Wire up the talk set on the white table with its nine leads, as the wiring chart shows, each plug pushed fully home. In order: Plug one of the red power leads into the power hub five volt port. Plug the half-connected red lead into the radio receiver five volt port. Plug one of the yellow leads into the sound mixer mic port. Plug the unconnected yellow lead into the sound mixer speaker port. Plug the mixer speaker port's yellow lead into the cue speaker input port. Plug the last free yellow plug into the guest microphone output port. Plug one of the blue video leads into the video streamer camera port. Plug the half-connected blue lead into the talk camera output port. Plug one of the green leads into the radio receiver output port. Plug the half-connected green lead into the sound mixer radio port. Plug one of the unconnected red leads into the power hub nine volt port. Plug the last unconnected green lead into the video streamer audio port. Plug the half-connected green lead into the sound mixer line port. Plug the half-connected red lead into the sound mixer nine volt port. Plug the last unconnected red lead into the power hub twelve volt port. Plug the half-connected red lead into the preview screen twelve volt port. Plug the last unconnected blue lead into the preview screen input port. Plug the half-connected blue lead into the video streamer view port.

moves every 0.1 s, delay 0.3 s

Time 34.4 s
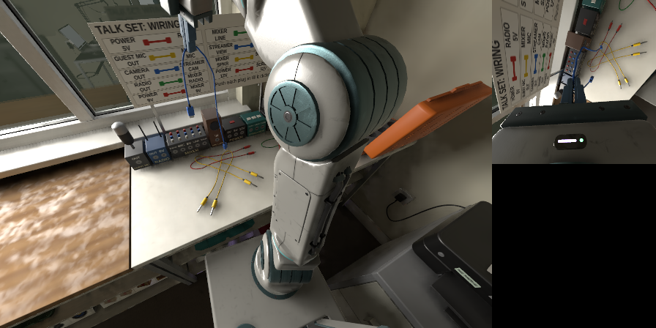C549 R465529373479591535569539439002e519520289

hold
hold
hold
hold
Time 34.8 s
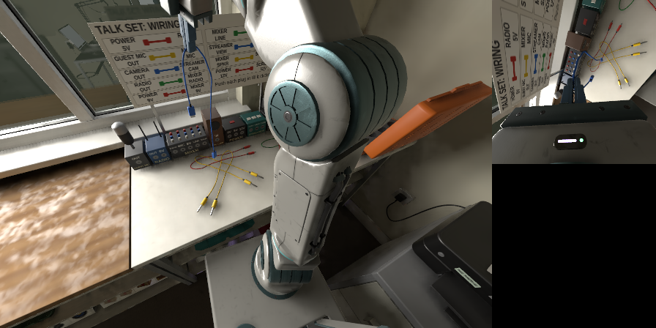C549 R465529373479591535569539439002e519520289

hold
hold
hold
hold
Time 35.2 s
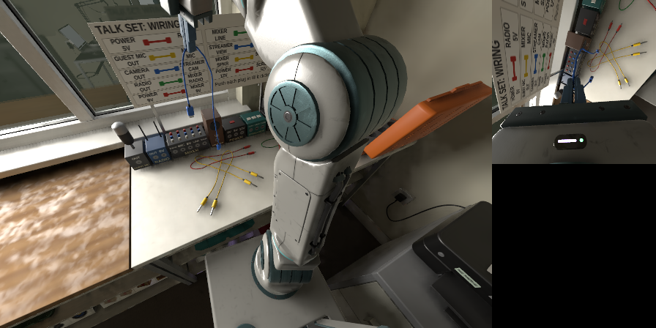C549 R465529373479591535569539439002e519520289

hold
hold
hold
hold
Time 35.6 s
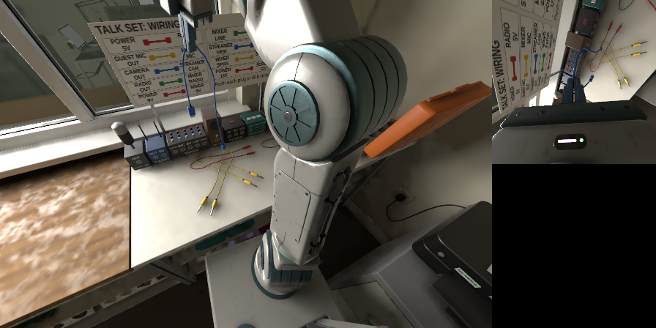C549 R465529373479591535569539439002e519520289

hold
hold
hold
hold
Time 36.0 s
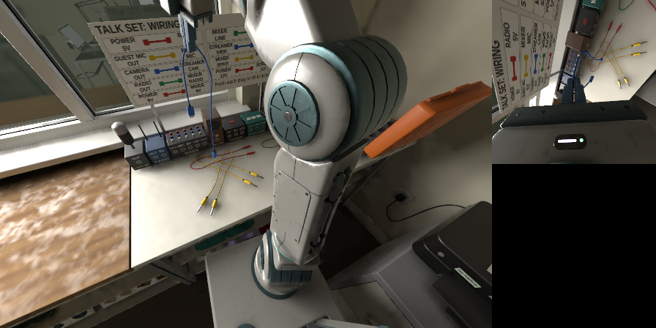C549 R465529373479591535569539439002e519520289

hold
hold
hold
hold
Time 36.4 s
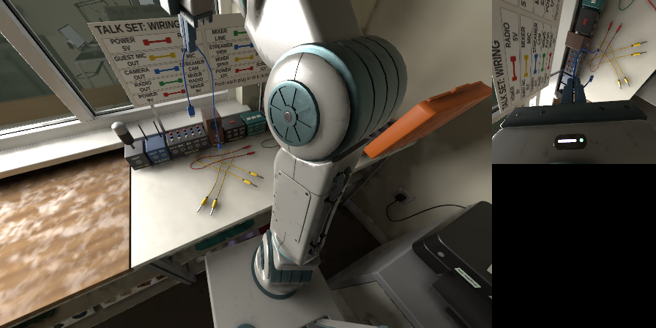C549 R465529373479591535569539439002e519520289

hold
hold
hold
hold
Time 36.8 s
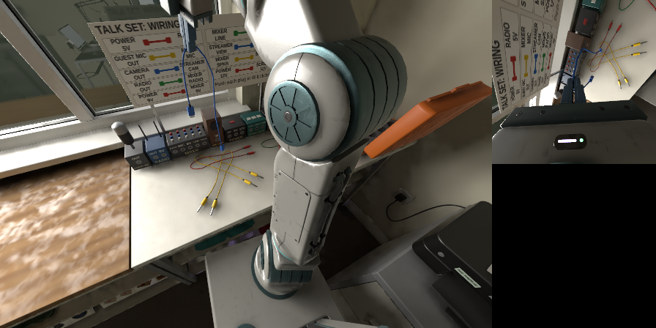C549 R465529373479591535569539439002e519520289

hold
hold
hold
hold
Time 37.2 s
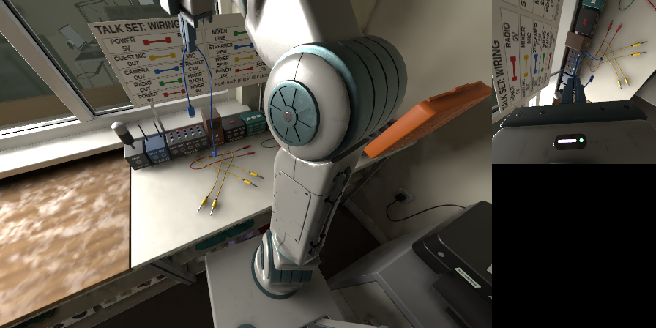C549 R465529373479591535569539439002e519520289

hold
hold
hold
hold
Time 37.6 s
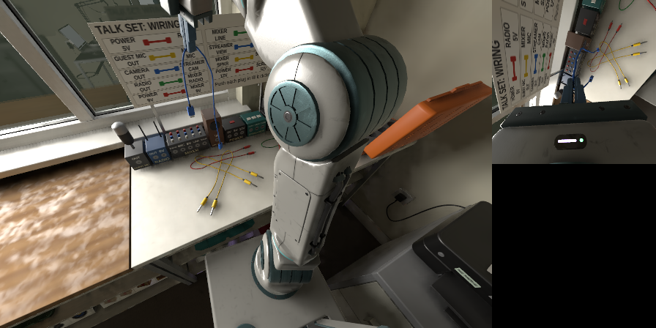C549 R465529373479591535569539439002e519520289

hold
hold
hold
hold
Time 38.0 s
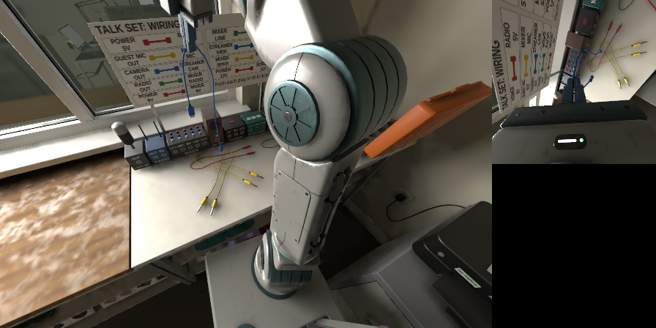C549 R465529373479591535569539439002e519520289

hold
hold
hold
hold
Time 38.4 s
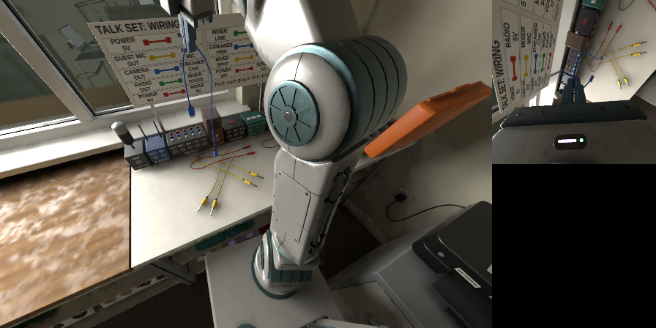C549 R465529373479591535569539439002e519520289

hold
hold
hold
hold
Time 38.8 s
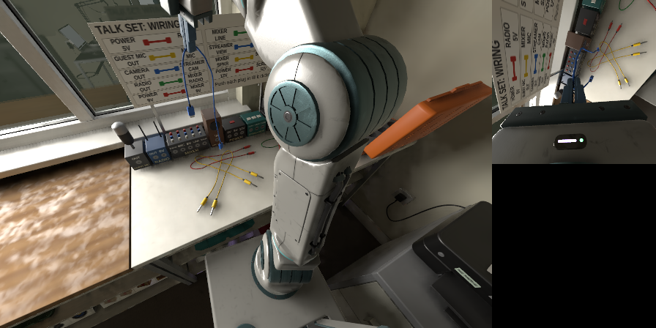C549 R465529373479591535569539439002e519520289

hold
hold
hold
hold
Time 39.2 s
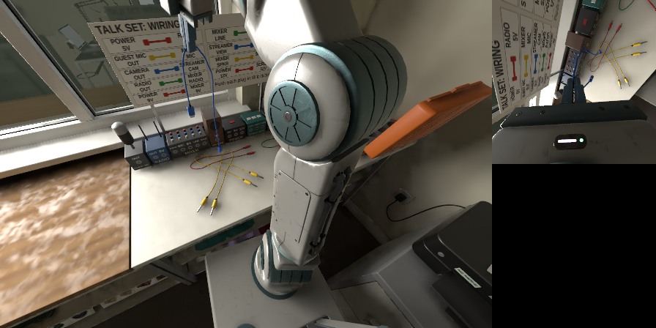C549 R465529373479591535569539439002e519520289

hold
hold
hold
hold
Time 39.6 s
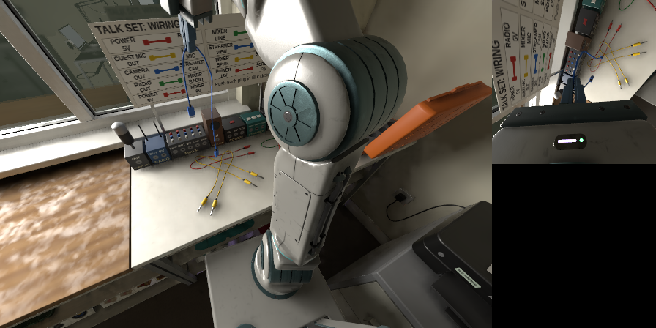C549 R465529373479591535569539439002e519520289

hold
hold
hold
hold
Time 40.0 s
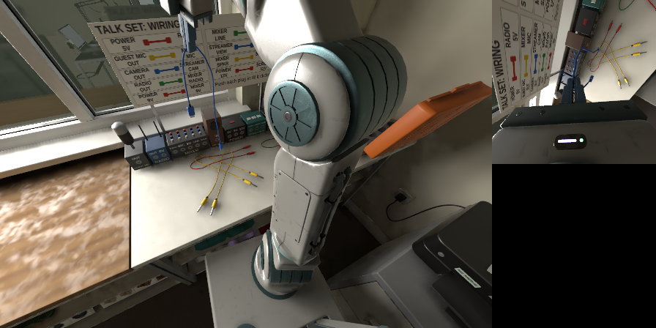C549 R465529373479591535569539439002e519520289

hold
hold
hold
hold
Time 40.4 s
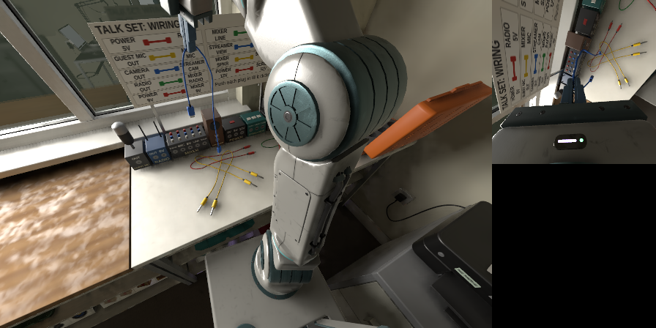C549 R465529373479591535569539439002e519520289

hold
hold
hold
hold
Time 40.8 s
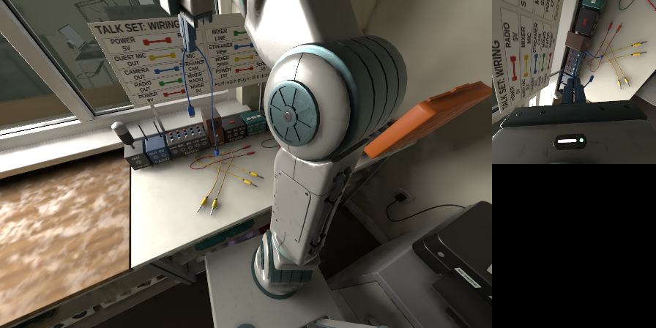C549 R465529373479591535569539439002e519520289

hold
R500500500e496500497
hold
hold
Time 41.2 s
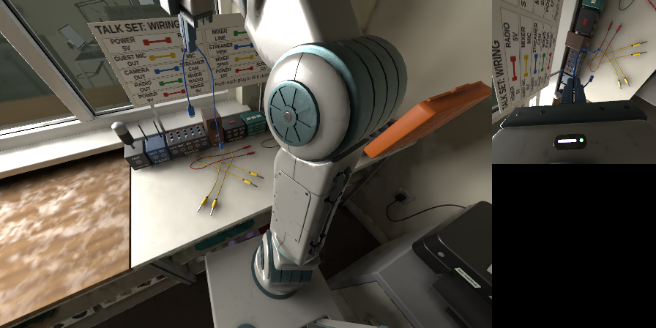C549 R465529373479591535569539439002e519520289

hold
hold
Re497500498
R498501493499500501500
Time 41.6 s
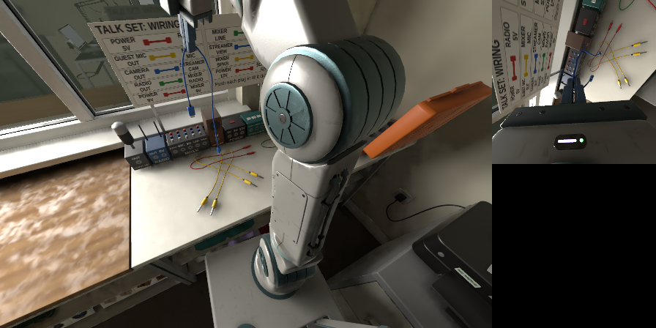C549 R465529373479591535570539440002e518520289

R494502481498501502500
R493503467496502502500
R489505455495502503500
R487506448494502504500
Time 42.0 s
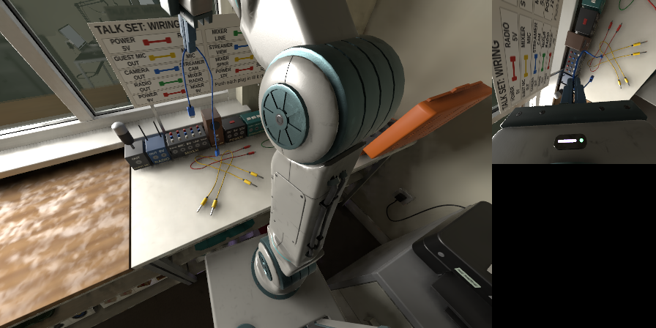C549 R465529372478591534569539439002e518520287

R486506445493503505500
R486506446493503505500
R486506446493502505500e518502476
R486506445494502505500
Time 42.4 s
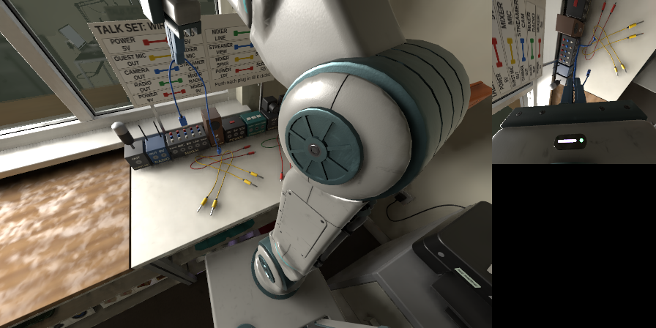C549 R460531355475592529566538435002e523519277

R487506445493503505500
R486507446493503505500
R485508446494503506500
R482515452494502504500
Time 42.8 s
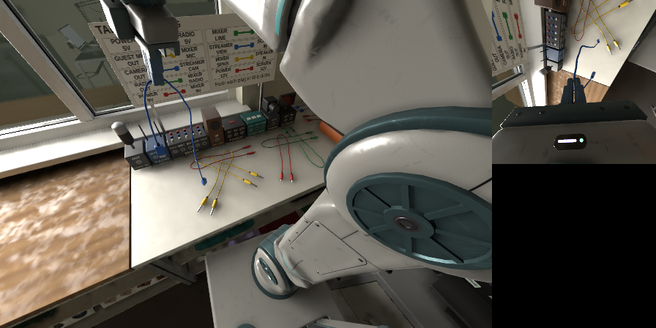C549 R455534333470593522560537429002e530519267

R476525462494502501500
R470536477495502498500
R467542489496501497500
R467546497496501496500
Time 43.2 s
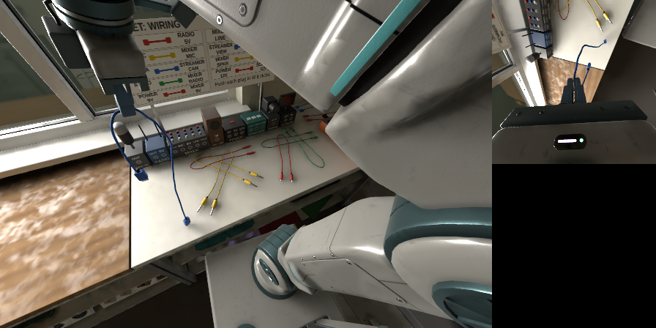C549 R448538311464592516555534424002e535521258

R468547502496501494500
R470547506497500494500
R473547510498500494500
R476548515498501493500
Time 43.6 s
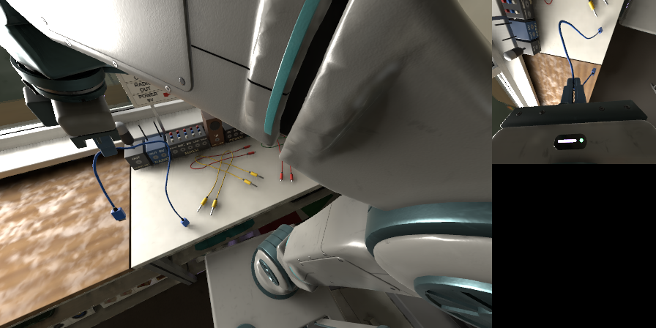C549 R436554305468594510554527421002e531520262

R477548520498501492500
R479547523498501492500
R481546525498500493500
R484546527499500494500
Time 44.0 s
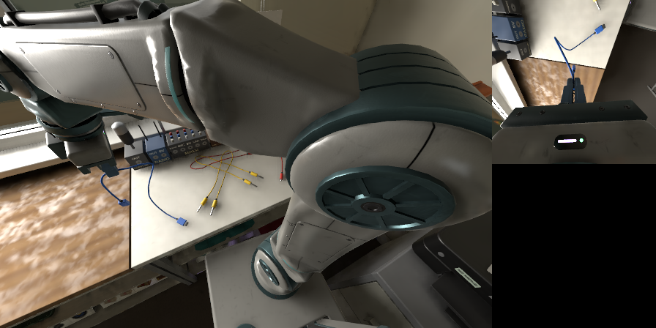C549 R424574309478597507556518419002e519519275

R486546530499500496500
R489545532499501497500
R491545534500500498500
R492543533500500498500
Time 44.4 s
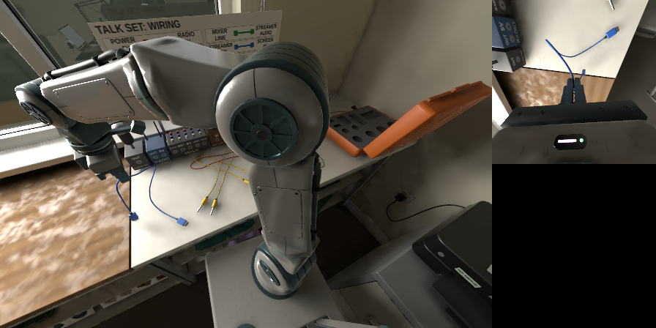C549 R416593319489599504557510418002e505522291

R492539530500500497500
R493534526500500497500
R494530522501500496500
R495527518501500496500
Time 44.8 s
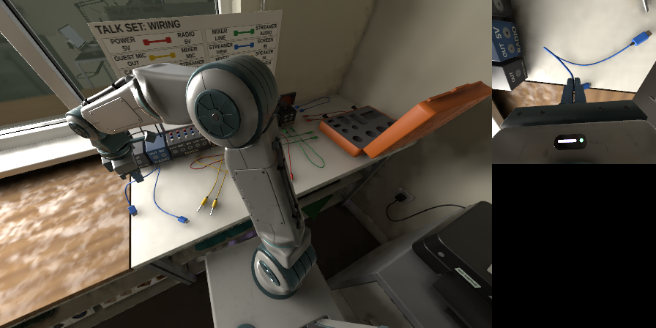C549 R412612333493600503557507418002e495528303

R495526517501500495500
R495525517500500495500
R495523515500500495500
R496517511
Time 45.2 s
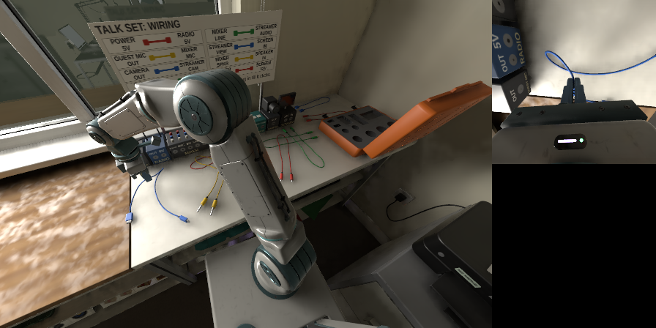C549 R409624342499600503557504418002e486534312

R498508505501500499500
hold
hold
hold
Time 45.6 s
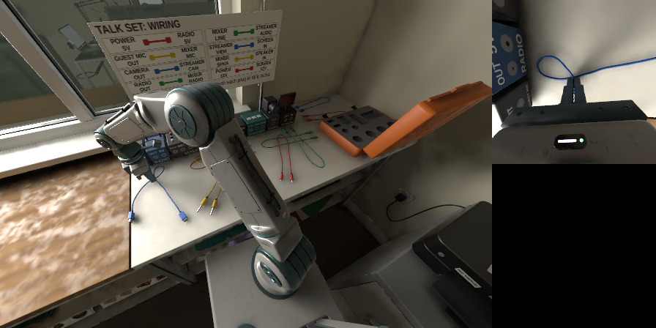C549 R407634348505600503557500418002e479541317

R510500500
R519500499
R528499498
R530499497499499499500
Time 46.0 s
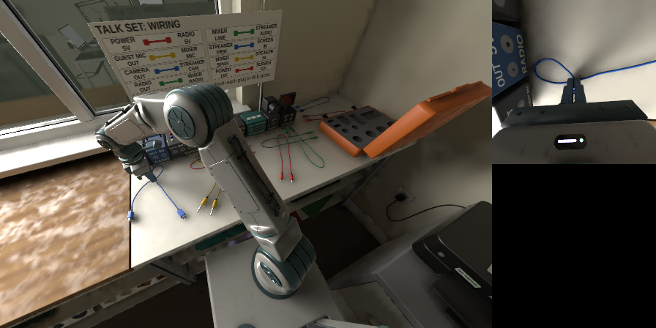C549 R407634349505600504557500418002e479541317

R532499498
R532499498500499499500
R532499498
R531499497500499500500
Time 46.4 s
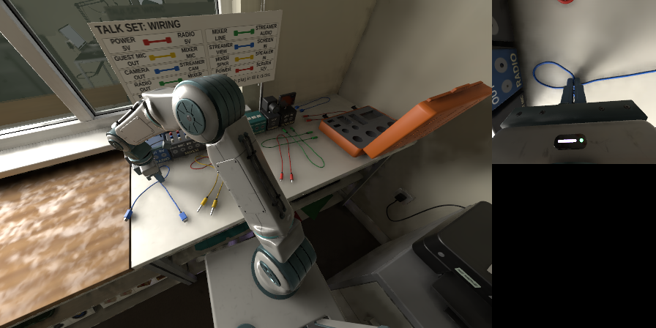C549 R416634348505600504557500418002e486536315

R528500498
R523500498
R513499499500499499500
R505499500
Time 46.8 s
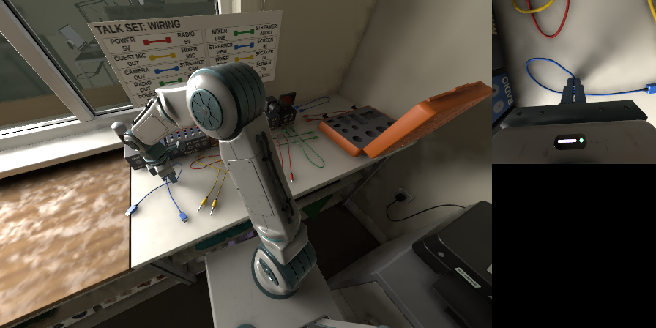C549 R429634347506600504559500419002e494531311

hold
hold
R500500500500500500516
hold
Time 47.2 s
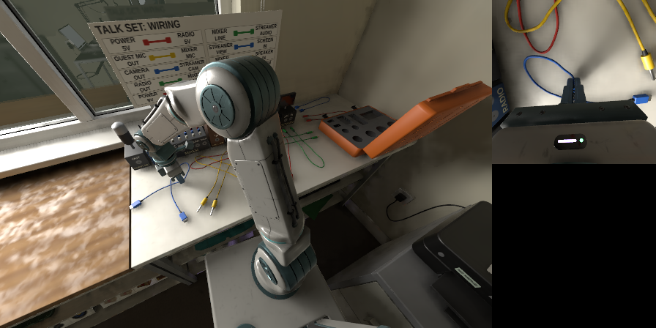C549 R436634347506600504560500420002e497529309

hold
hold
hold
hold
